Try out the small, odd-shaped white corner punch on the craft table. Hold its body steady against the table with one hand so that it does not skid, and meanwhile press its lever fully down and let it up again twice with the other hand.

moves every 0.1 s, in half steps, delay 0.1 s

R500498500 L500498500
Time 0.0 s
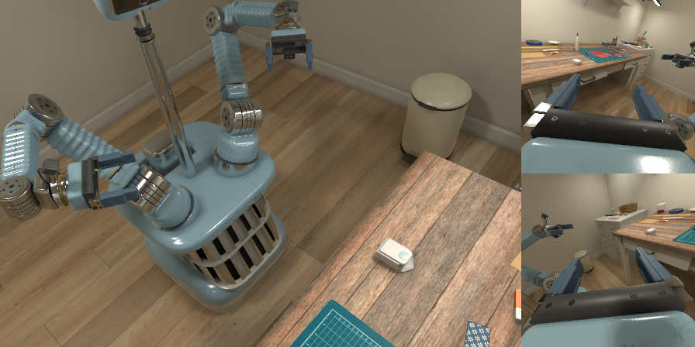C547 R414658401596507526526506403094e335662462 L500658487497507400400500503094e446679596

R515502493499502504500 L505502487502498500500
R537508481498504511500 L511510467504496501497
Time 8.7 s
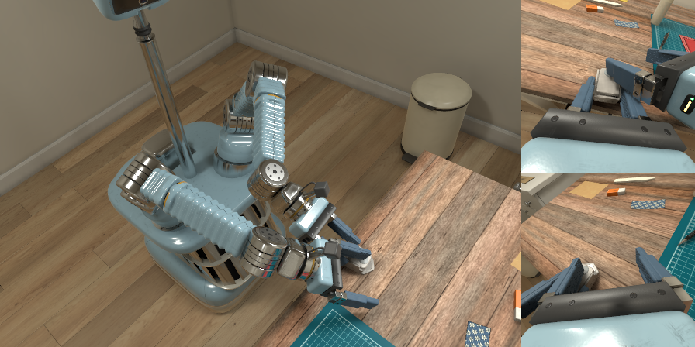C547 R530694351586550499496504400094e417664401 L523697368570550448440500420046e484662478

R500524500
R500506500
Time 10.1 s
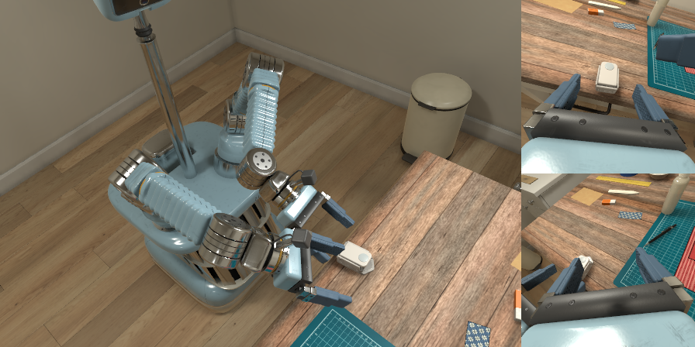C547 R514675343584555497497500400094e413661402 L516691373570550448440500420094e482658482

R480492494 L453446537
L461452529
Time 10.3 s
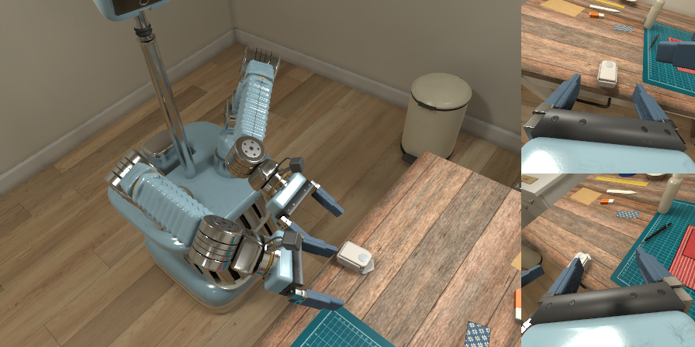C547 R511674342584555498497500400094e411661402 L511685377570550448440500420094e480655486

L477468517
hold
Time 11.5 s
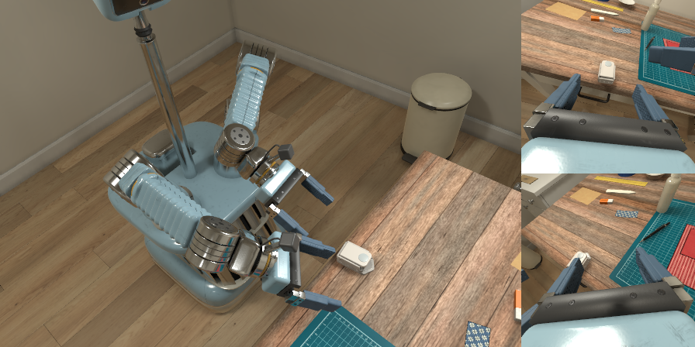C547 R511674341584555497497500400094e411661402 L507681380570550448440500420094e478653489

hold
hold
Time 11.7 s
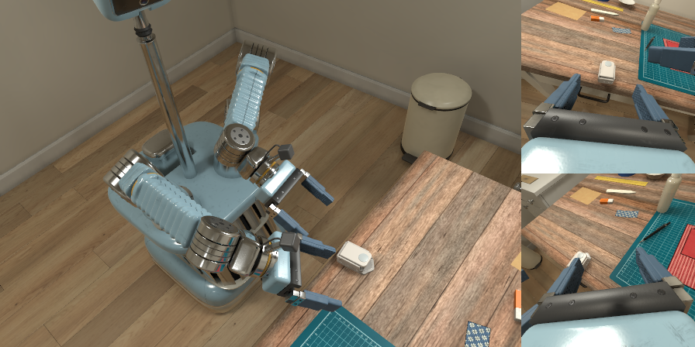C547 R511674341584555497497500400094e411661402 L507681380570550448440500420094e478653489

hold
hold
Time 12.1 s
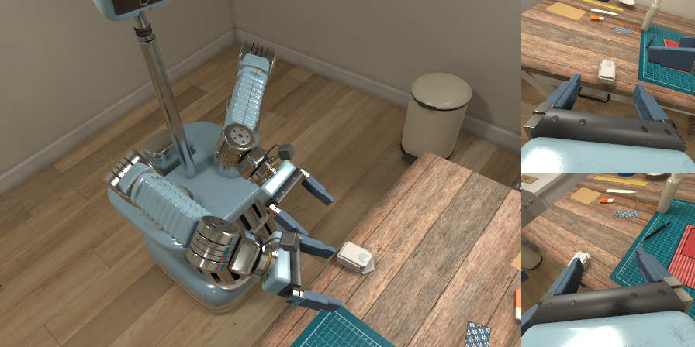C547 R511674341584555497497500400094e411661402 L507681380570550448440500420094e478653489

hold
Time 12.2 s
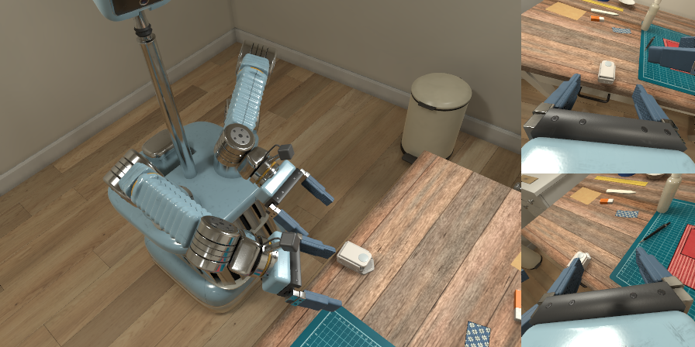C547 R511674341584555497497500400094e411661402 L507681380570550448440500420094e478653489

hold
hold
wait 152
done
